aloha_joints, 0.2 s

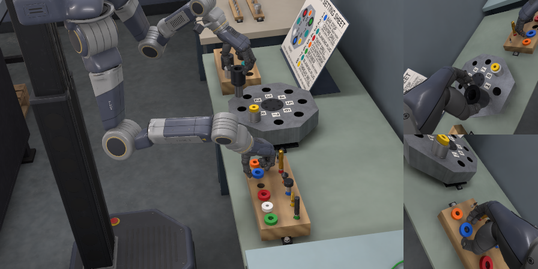R joints 56 16 -36 86 38 -75 -52, 476 -299 847, 0 0 -100, 86 51 0, 41, tips 15 19 124, 24 75 126, 7 75 126, -10 40 66, -21 39 60. L joints 21 29 -48 107 21 -88 7, 475 50 991, 0 0 -100, -87 50 0, 40, tips 15 -20 124, 25 -74 125, 5 -74 125, -10 -42 56, -22 -41 52. Torso joints 662. Base. Camera 302 -1462 1820, 2 81 -58, 99 -8 -9
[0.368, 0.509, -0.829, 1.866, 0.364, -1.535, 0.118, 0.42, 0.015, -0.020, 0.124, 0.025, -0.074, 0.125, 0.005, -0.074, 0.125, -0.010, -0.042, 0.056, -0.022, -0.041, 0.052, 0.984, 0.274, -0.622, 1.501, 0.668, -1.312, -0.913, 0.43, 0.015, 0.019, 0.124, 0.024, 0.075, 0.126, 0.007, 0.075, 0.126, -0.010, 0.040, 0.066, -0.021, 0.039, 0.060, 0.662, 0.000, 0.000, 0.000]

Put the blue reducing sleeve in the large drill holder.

[0.275, 0.521, -0.859, 1.808, 0.309, -1.482, 0.209, 0.26, 0.018, -0.058, 0.111, 0.022, -0.055, 0.120, 0.006, -0.055, 0.119, -0.010, -0.042, 0.056, -0.021, -0.041, 0.052, 0.986, 0.264, -0.623, 1.485, 0.664, -1.290, -0.930, 0.43, 0.015, 0.019, 0.124, 0.024, 0.074, 0.126, 0.007, 0.075, 0.126, -0.010, 0.040, 0.066, -0.021, 0.039, 0.060, 0.663, 0.000, 0.000, 0.000]
